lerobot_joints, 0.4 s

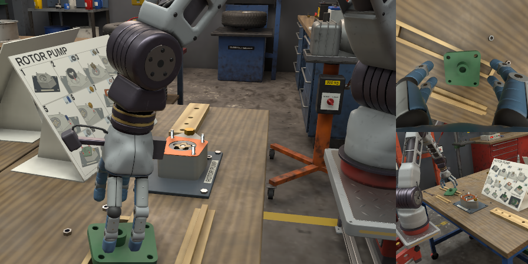R joints -40 31 106 -13 33 111, 768 351 74, 21 2 -98, 48 -87 9, 107, tips 18 -62 147, 18 61 146, -18 61 147, -18 -61 146. Torso joints 344. Base. Camera 554 849 405, 16 -92 -34, -98 -18 1
{"j1.pos": -40.0, "j2.pos": 30.9, "j3.pos": 106.1, "j4.pos": -12.6, "j5.pos": 33.5, "j6.pos": 110.7, "grip.pos": 85, "thumb_x.pos": 18.1, "thumb_y.pos": -62.1, "thumb_z.pos": 146.8, "index_x.pos": 18.4, "index_y.pos": 61.1, "index_z.pos": 146.4, "middle_x.pos": -18.4, "middle_y.pos": 61.2, "middle_z.pos": 146.6, "ring_x.pos": -18.4, "ring_y.pos": -61.1, "ring_z.pos": 146.4, "t1.pos": 344.2, "forward.pos": 0.0, "left.pos": 0.0, "turn_left.pos": 0.0}

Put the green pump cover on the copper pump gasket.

{"j1.pos": -40.0, "j2.pos": 30.7, "j3.pos": 108.9, "j4.pos": -14.2, "j5.pos": 30.8, "j6.pos": 112.9, "grip.pos": 85, "thumb_x.pos": 18.1, "thumb_y.pos": -62.0, "thumb_z.pos": 146.9, "index_x.pos": 18.4, "index_y.pos": 61.5, "index_z.pos": 146.3, "middle_x.pos": -18.4, "middle_y.pos": 61.5, "middle_z.pos": 146.6, "ring_x.pos": -18.4, "ring_y.pos": -61.4, "ring_z.pos": 146.4, "t1.pos": 344.2, "forward.pos": 0.0, "left.pos": 0.0, "turn_left.pos": 0.0}
